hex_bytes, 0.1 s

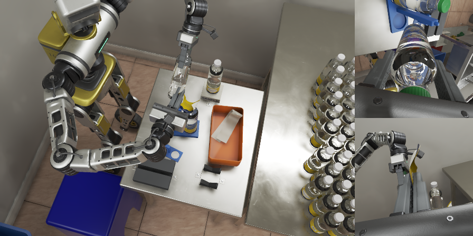R 10 947 537, 37 0 93, 93 0 -37, 2. L 24 1089 749, -23 80 -56, -30 -61 -74, 57. Base. Camera 1393, 0 90 43, 100 0 0

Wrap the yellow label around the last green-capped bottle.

800800800800800800FFF80A83B7B1720804804916800800800
